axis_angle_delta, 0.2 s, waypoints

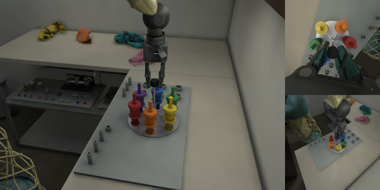R 766 -325 196, 0 1 -100, -89 46 0, 29. Camera 392 -1030 627, 36 77 -53, 91 -42 0

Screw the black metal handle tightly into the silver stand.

position: -0.1 -0.3 0.0; rotation: -0.78 0.58 -0.23 0.8; gripper: 0.0
